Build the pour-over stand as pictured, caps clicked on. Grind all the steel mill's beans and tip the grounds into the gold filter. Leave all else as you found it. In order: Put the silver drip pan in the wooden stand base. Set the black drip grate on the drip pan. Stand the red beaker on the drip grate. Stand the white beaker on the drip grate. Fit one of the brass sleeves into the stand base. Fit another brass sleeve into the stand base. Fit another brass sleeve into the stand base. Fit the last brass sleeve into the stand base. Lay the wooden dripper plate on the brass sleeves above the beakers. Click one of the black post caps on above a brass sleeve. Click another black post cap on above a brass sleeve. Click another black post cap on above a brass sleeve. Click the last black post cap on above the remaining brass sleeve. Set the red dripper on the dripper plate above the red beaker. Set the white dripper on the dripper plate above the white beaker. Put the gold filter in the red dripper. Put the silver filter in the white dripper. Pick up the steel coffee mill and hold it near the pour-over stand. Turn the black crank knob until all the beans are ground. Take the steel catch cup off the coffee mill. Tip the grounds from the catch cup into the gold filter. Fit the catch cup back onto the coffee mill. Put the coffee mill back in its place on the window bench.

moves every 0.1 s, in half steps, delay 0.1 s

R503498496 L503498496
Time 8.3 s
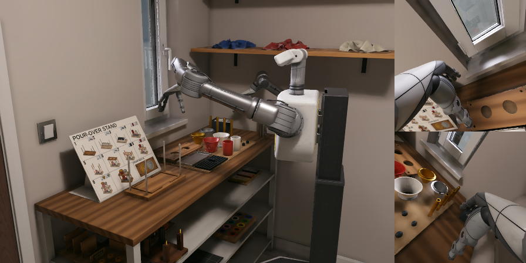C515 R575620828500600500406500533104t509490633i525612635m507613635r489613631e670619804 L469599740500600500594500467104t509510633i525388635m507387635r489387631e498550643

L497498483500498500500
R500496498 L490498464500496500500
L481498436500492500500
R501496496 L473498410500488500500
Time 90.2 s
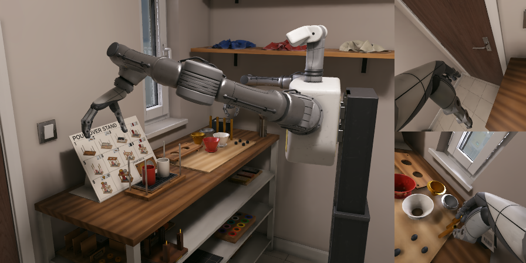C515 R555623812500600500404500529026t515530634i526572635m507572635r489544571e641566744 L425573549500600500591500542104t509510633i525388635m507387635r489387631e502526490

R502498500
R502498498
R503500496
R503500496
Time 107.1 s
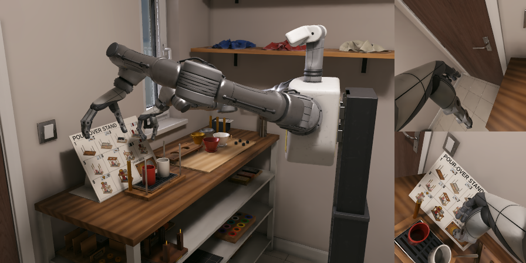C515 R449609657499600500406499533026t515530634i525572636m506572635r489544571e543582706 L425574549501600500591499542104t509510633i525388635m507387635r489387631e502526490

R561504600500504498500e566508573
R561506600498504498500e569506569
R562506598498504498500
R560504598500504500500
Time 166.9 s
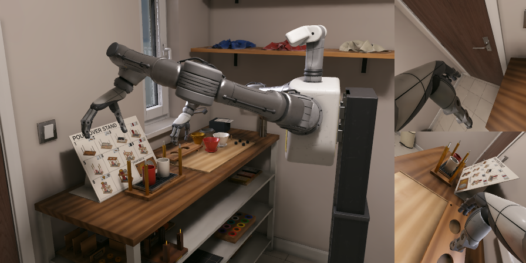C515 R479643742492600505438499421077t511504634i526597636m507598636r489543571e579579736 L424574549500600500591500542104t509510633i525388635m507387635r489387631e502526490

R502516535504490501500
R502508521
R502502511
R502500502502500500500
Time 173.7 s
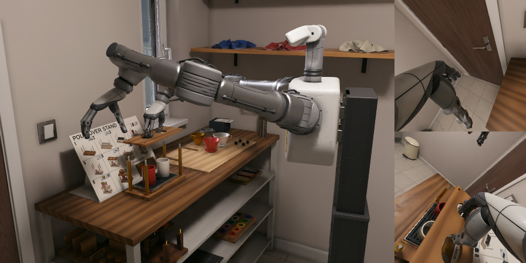C515 R451609654492599506444500417046t513518634i527580635m507581636r489547560e546563714 L424574549500600500591500542104t509510633i525388635m507387635r489387631e502526490

R489518449t505543486e473510467
R496518475t505543486e487514481
R503518492t505543486
R506512501t505543486
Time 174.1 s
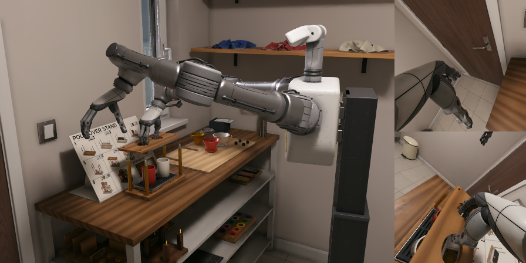C515 R449613646491599506444500417046t513518634i527580635m507581636r489547560e542566709 L424574549500600500591499542104t509510633i525388635m507387635r489387631e502526490

R504504503t505543486
R502500500t505543486
R502500500t505543486
R504500501t505543486
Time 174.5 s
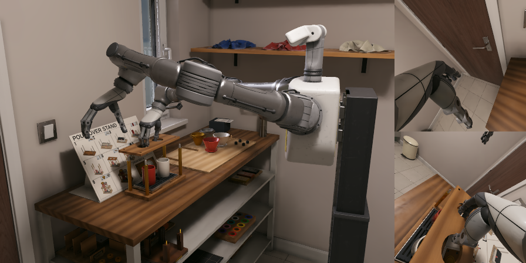C515 R449615646491599506444500417046t513518634i527580635m507581636r489547560e542567709 L424574549501600500591499542104t509510633i525388635m507387635r489387631e502526490

Rt505543486
Rt505543486
Rt505543486
R504498501t505543486
Rt505543486
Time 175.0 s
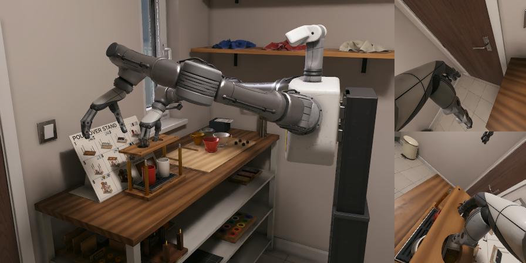C515 R449615647491599506444500417046t513518634i527580635m507581636r489547560e542567709 L424574549500600500591499542104t509510633i525388635m507387635r489387631e502526490

Rt505543486
Rt505543486
R504496503t505543486
Rt505543486
Rt505543486
Rt505543486
Rt505543486
Rt505543486i496478495
R511500496t505543486
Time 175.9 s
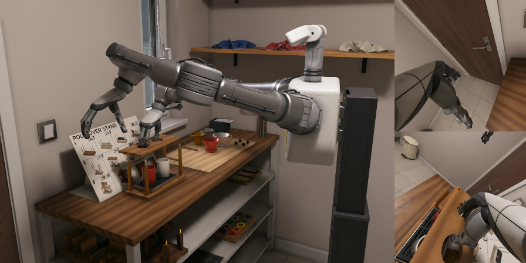C515 R449615647491599506444500417046t513518634i526580635m507581636r489547560e542567710 L424574549501600500591499542104t509510633i525388635m507387635r489387631e502526490

R524504488502500502500t505543486i497477494
R531508485t505543486
R529508487502500502500t505543486
R520510491t505543486
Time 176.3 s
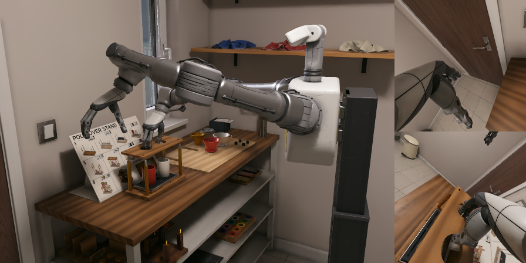C515 R454617644490599507444500417046t513518634i525580636m507581636r489547560e544568712 L425574549501600500591499542104t509510633i525388635m507387635r489387631e502526490

R511512496500500502500t505543486
R504514499t505543486
R502512500t504543486
R504508501t504543486
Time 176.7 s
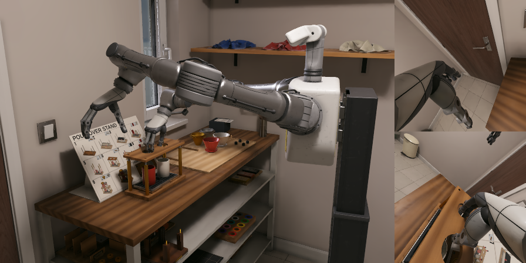C515 R455620643489599507444500417046t513518634i525580636m507581636r489547560e545570712 L424574549501600500591499542104t509510633i525388635m507387635r489387631e502526490

R504502501t504543486
Rt504543486
Rt504543486
Rt504543486
Rt504543486
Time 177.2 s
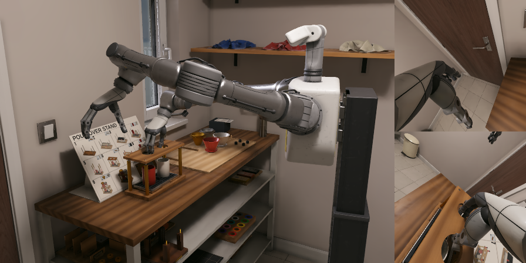C515 R455621643489599507444500417046t513518634i525580636m507581636r489547560e545571712 L424574549501600500591499542104t509510633i525388635m507387635r489387631e502526490

Rt504543486
R504502503t504543486
R504512501t504543486
R504514501t504543486
R504508501t504543486
R504502501t504543486
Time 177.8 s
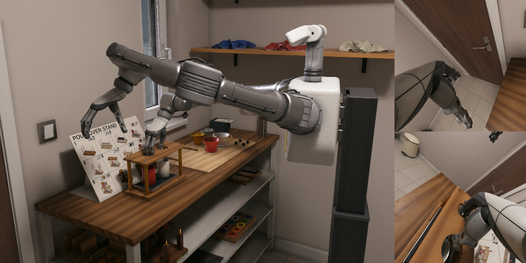C515 R455623643489599507444500417046t513518634i525580636m507581636r489547560e545572712 L424574549500600500591499542104t509510633i525388635m507387635r489387631e502526490

Rt504543486
Rt504543486
Rt504543486
Rt503543486
R504498503t501523496i499488498m500488497
Rt500501500i500499500m500499500
Rt500499500i500501500m500501500
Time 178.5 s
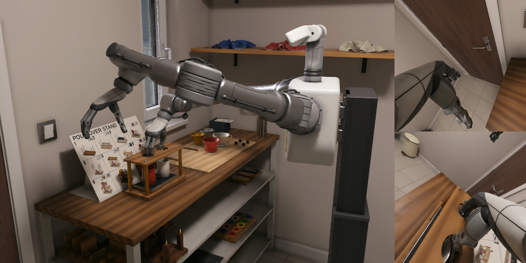C515 R455624643489599507444500417047t513517634i525580636m507581636r489547560e545573712 L424574549500600500591499542104t509510633i525388635m507387635r489387631e502526490

hold
Rt500500499i500501500m500501500
hold
Rt499496500i500505500m500504500
Rt499494500i500509499m500508499r500498505
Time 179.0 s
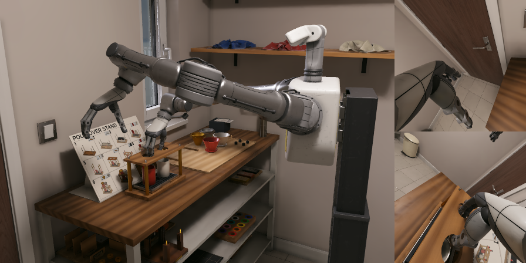C515 R455624643489599507444500417052t513515634i525583636m507583636r489547560e545573712 L424574549500600500591499542104t509510633i525388635m507387635r489387631e502526490

Rt499494500i500510499m500510499
Rt499494500i500509500m500509500r500499506
Rt499497500i500504500m500504500r500499506
hold
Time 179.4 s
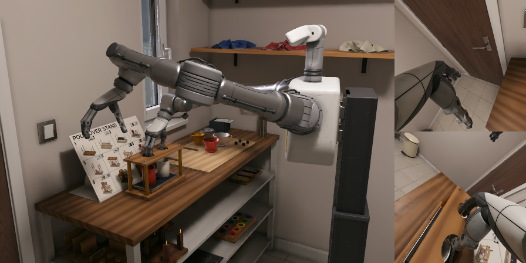C515 R455624643489599507444500417071t511507634i525595635m507595636r489545567e545573712 L424574549500600500591499542104t509510633i525388635m507387635r489387631e502526490

R502486500r500499503
R502466500r500499502
R508450503t501504500i500496500m500497500
R515446509500502500500t501508500i500492500m500493500e503468509
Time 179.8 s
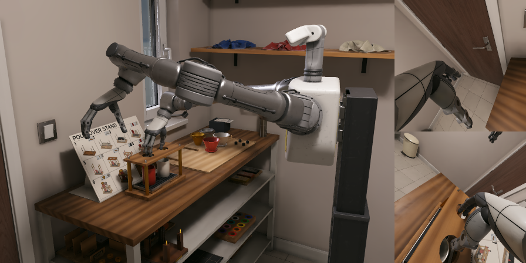C515 R455620643489599507444500417072t511507634i525595635m507595635r489543571e545570712 L424574549501600500591499542104t509510633i525388635m507387635r489387631e502526490

R529452521t502511500i500490500m500490500e518470524
R552466542500504498500t502511500i500489500m500489500e537478541
R571480559498506498500t502510500i500489500m500489500e557486557
R580492573498506498500t501509500i500489500m500489500
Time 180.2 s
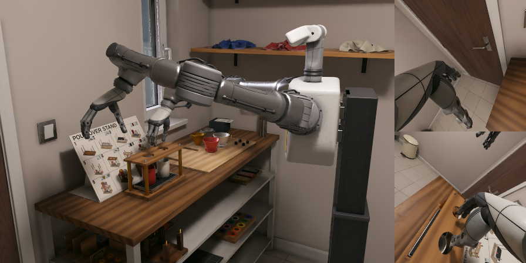C515 R462611649490599507442500418047t513519634i525582635m507583635r489543571e553564721 L424574549501600500591499542104t509510633i525388635m507387635r489387631e502526490

R583502580498506498500t501508500i500496500m500495500
R583506582498506498500t500502500i500496500m500496500
R583512582498506498500t500502500
R581514583498508498500t500502500i500498500m500497499
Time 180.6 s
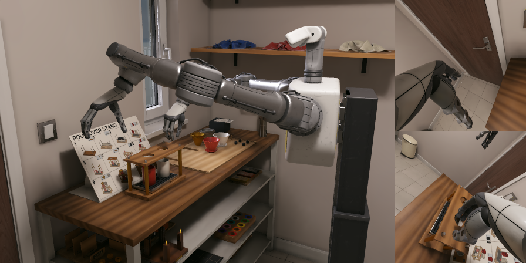C515 R479612666490599507438499421031t515527634i526574635m507574636r489543571e573564735 L425573549501600500591499542104t509510633i525388635m507387635r489387631e502526490

R578516585498508498500t501512498i499494499m500493498r500500497
R576518587498508498500t500501500i500500501m500499500r500501500
R576518589497508495500i500501501m500502501r500500501e594478531
R574518588499508496500i501503500
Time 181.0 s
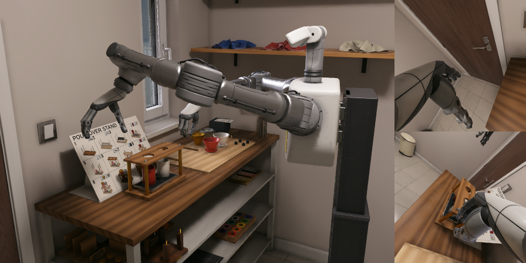C515 R495615683491599506434499425022t516532633i525571636m507570635r489544570e594561743 L425574549501600500591499542104t509510633i525388635m507387635r489387631e502526490

R572518588498508498500
R572520588498510498500
R570520587498510498500
R570520587499510496500
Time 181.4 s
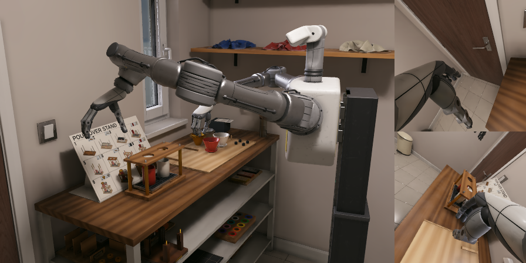C515 R508619700493600505430498429028t515529634i526573635m507573635r489543572e610556746 L425574549501600500591499542104t509510633i525388635m507387635r489387631e502526490

R568520589499510496500
R565520591498508498500
R565520591498508498500
R565520591498510498500
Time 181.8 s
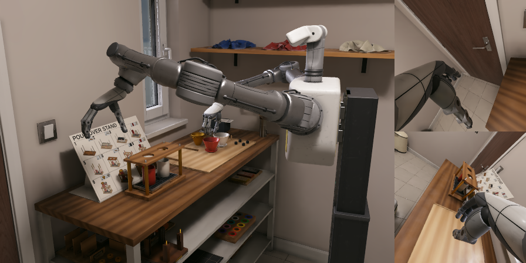C515 R523624721495600503425498434028t515529634i526573635m507573635r489543572e629549745 L425573549500600500591500542104t509510633i525388635m507387635r489387631e502526490

R563520590499510496500
R563522592499510496500
R561522592498508498500e519482493
R561522594500508498500e513490496
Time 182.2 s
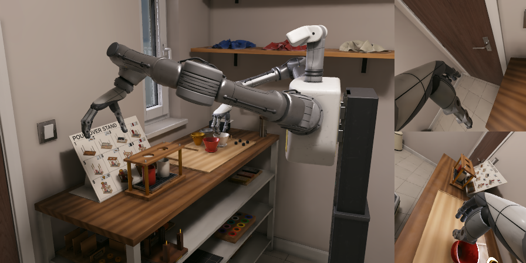C515 R535628739497600502420499439028t515529634i526573635m507573635r489543572e635546743 L425573549500600500591500542104t509510633i525388635m507387635r489387631e502526490

R559520594500508498500
R559522594498508498500
R558522596498508498500
R554524595500508498500
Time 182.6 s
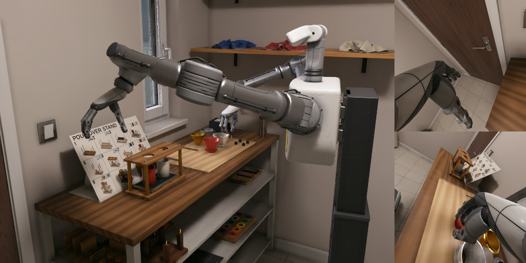C515 R549634761498600501417498445028t515529634i526573635m507573635r489543572e639545743 L425573549500600500591500542104t509510633i525388635m507387635r489387631e501526490

R552526595501508496500
R552526597501508496500
R548526596500506498500
R546526595500506498500e461554511
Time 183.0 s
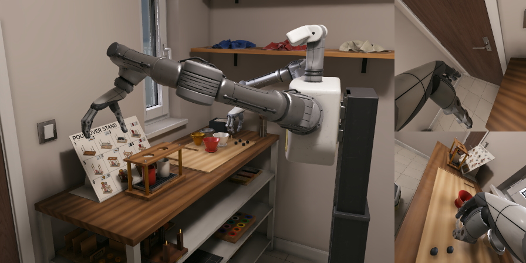C515 R558639779499600500414499449028t515529634i526573635m507573635r489543572e637550744 L425573549500600500591500542104t509510633i525388635m507387635r489387631e501526490

R540528584500506498500e456556510
R529524568500504498500e452556508
R518522546e457544505
R510518526502502498500
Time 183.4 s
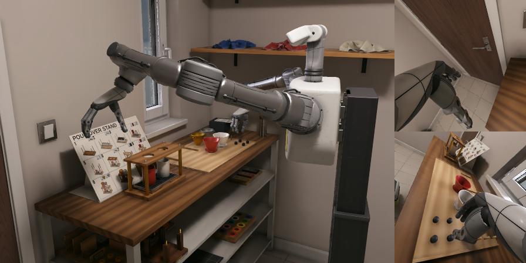C515 R567645799499600499412499452028t515529634i526573635m507573635r489543572e627564746 L425573550500600500591500542104t509510633i525388635m507387635r489387631e501526490

R504510513
hold
R500502498
R500502498
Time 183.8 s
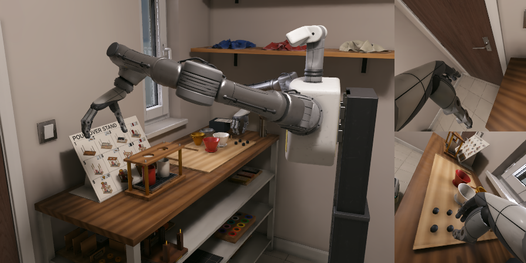C515 R567648802500600500412500453028t515529634i526573635m507573635r489543572e625566746 L425573549500600500591500542104t509510633i525388635m507387635r489387631e502526490

R501502496
hold
R503498496
hold
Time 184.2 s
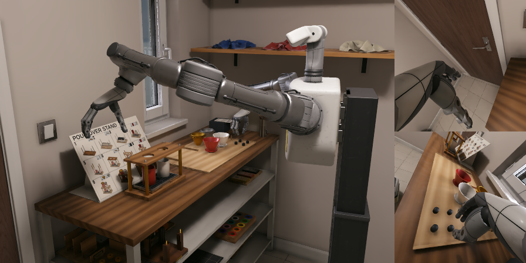C515 R567649802500600500412500453028t515529634i526573635m507573635r489543572e625566746 L425573549500600500591500542104t509510633i525388635m507387635r489387631e502526490

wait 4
R499496494
hold
hold
hold
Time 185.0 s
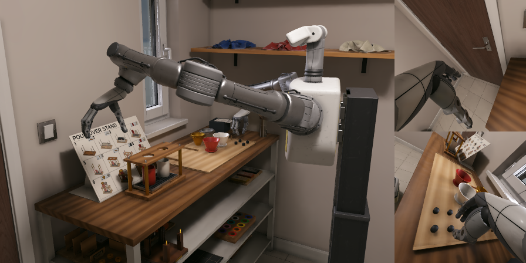C515 R567649802500600500412500453028t515529634i526573635m507573635r489543572e625566746 L425573549500600500591500542104t509510633i525388635m507387635r489387631e502526490

R499514496
R497530493
R499540494500502500500
R501538496
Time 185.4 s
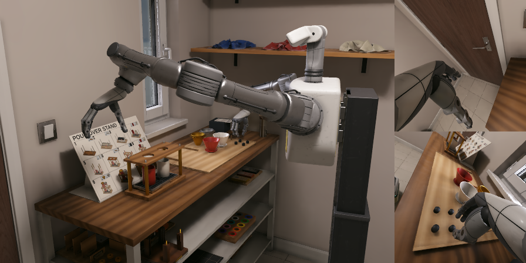C515 R567653801500600500412500453028t515529634i526573635m507573635r489543572e623570746 L425573549500600500591500542104t509510633i525388635m507387635r489387631e502526490

R501530496
R501518496
hold
hold
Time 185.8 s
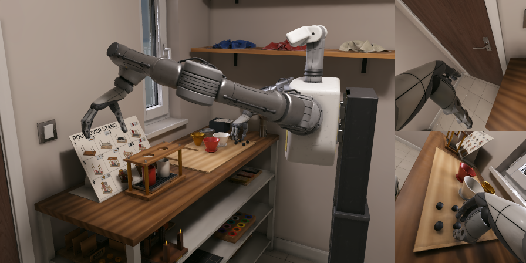C515 R567659801500600500411500454028t515529634i526573635m507573635r489543572e622573745 L425573549500600500591500542104t509510633i525388635m507387635r489387631e502526490

Rt500501500i500499500m500498500
Rt501505500i500496500m500495500
Rm500495500
Ri500496500m500495500
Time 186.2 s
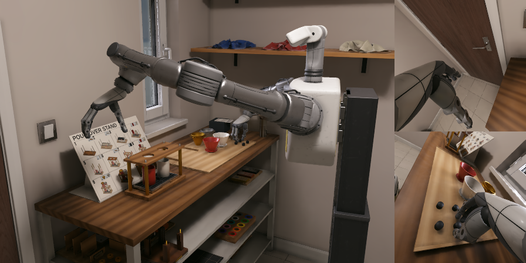C515 R567659801500600500411500454020t516532634i526570635m507569635r489543572e622573745 L425573549500600500591500542104t509510633i525388635m507387635r489387631e502526490

Rt500503500i500496500m500495500
Rt500503500i500496500m500495500
Rt500503500i500496500m500494499
Rt500499500i500496500m500499499
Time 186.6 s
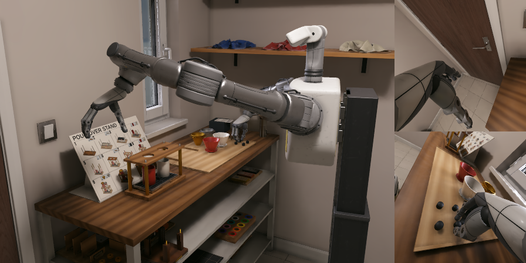C515 R567659801500600500411500454014t516535634i526565635m507564636r489543572e622573745 L425573549500600500591500542104t509510633i525388635m507387635r489387631e502526490

Ri500496500
Ri500495500
Ri499495500
Rt500504499i499499499m500499500
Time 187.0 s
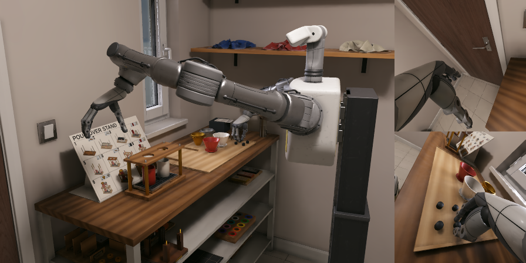C515 R567659801500600500411500454013t516533634i526560636m507563635r489543572e622573745 L425573549500600500591500542104t509510633i525388635m507387635r489387631e502526490

Rt501509498i499499499m500497499r500500498
Rt501510498i499498499r500500497
Rt501508498i499496499r500500497
Rt500508498i499494498m499496498r500500497
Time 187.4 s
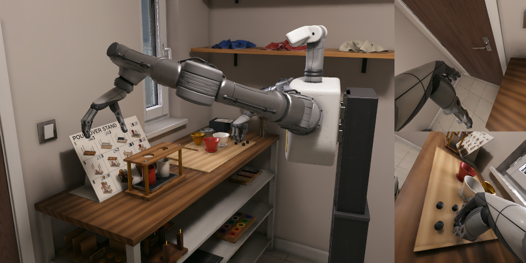C515 R567659801500600500411500454011t516535634i526562636m507563635r489543569e622573745 L425573549500600500591500542104t509510633i525388635m507387635r489387631e502526490

Rt500508498r500500497
Rt500509498m500495499r500500497
Rt500509498m500496499r500500497
R503494496t500509497r500501497
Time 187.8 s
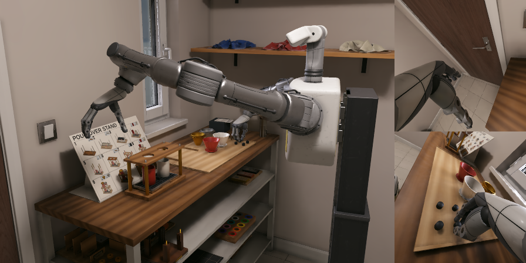C515 R567659801500600500411500454010t516535634i526561635m507562635r489543565e622573745 L425573549500600500591500542104t509510633i525388635m507387635r489387631e502526490

R501476496t500510497r500501497
R499452494t500509497r500501497
R487430479t500509497r500501498
R474420463t500509497
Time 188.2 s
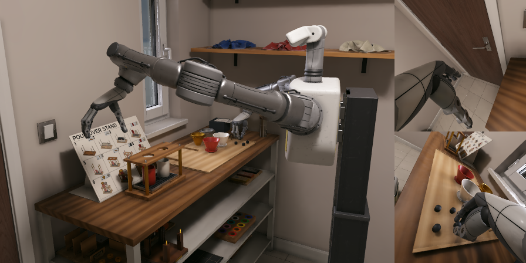C515 R565651800500600500411500454010t516535634i526561635m507562635r489545561e626566746 L425573550500600500591500542104t509510633i525388635m507387635r489387631e502526490

R457422442t500509498r500502499e529434499
R444432427t500509498e521438496
R438446416t500511497i499494498m500495498e513448496
R434456413t500512497
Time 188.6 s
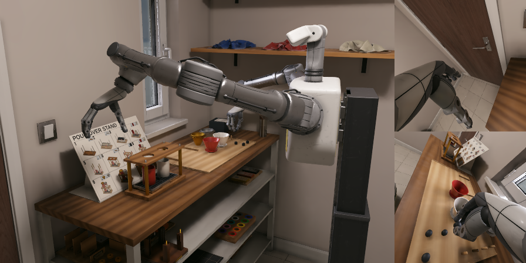C515 R556638788501600501411501454010t516535634i526561635m507562635r489547560e631555745 L425573549500600500591500542104t509510633i525388635m507387635r489387631e502526490

R432460411t500514496i498493497m500494497
R432464411t500511497i498494498m500495498
R433466409t499509497i499495498m500496498
R431470409t499509497
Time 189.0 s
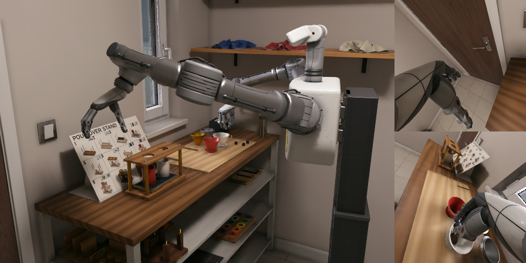C515 R540630767501600500411501454010t516535634i526561635m507562635r489547560e633548744 L425573549500600500591500542104t509510633i525388635m507387635r489387631e501526490

R431472409t499509497m499496498
R429472408t499509497
R431474409t499509498
R431476409t499509498e454512506
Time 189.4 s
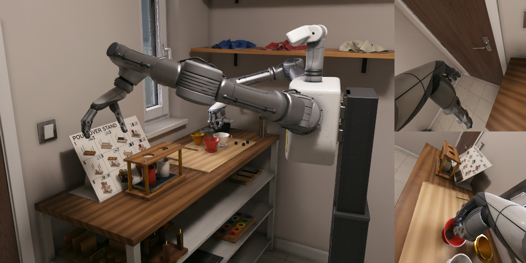C515 R527625751501600500411501454010t516535634i526561635m506562635r489547560e630548744 L425573549500600500591500542104t509510633i525388635m507387635r489387631e501526490

R433478409t499509498e448510505
R431478409t499510498
R431478409t499510498
R433480409t499510497
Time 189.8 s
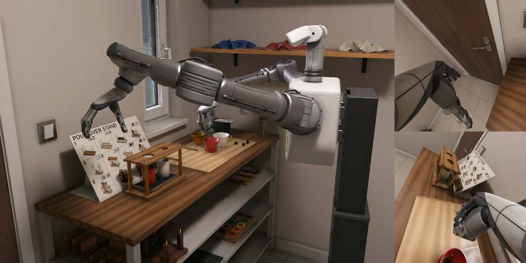C515 R510620729501600500411501454010t516535635i526561635m506562635r489547560e617551746 L425573549500600500591500542104t509510633i525388635m507387635r489387631e502526490

R431480409t499509497
R431480411t499509497
R431480409t499509497e413516489
R431480409t499509498e411516484 Le495502505
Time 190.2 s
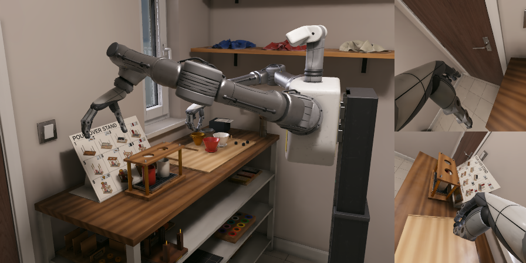C515 R495616710501600500411500454010t516535634i526561635m506562635r489547560e602555744 L425573549500600500591500542104t509510633i525388635m507387635r489387631e502527490

R433480409t498509498e408518480
R431480409t498509498
R433484409t499511496
R431480411t498510497i499496499
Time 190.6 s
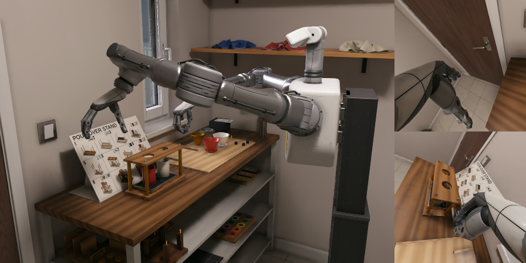C515 R480613691501600500411501454010t516535634i526561635m506562635r489547560e583558739 L425574549500600500591500542104t509510633i525388635m507387635r489387631e502527490

R432482411t498510497i499495499
R432482411t498511497i498494498m500495498
R433484409t498513496i498493498
R433484409t498513496m500494498e408504437
